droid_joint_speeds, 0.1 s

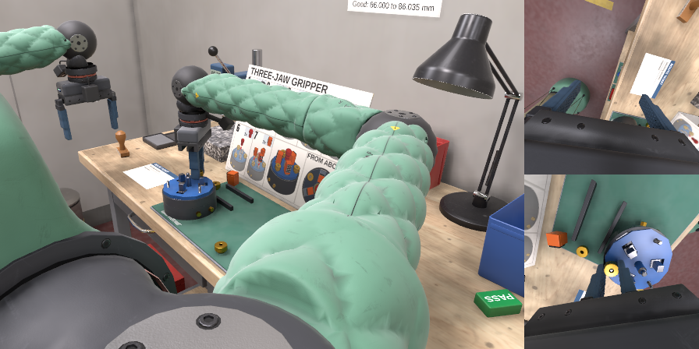R joints 86 -9 -87 77 -95 92 149, 676 384 80, 0 0 -100, -89 -46 0, 22. L joints 76 92 -68 116 93 -96 -77, 564 628 169, 1 0 -100, 98 -19 1, 105. Torso joints 665. Camera 11 -320 508, 72 55 -41, 61 -80 0

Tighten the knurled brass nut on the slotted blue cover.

[0.00, 0.00, 0.00, 0.00, 0.00, 0.00, 0.04, 1.00, 0.00, 0.00, 0.00, 0.00, 0.00, 0.00, 0.00, 0.05, 0.000]
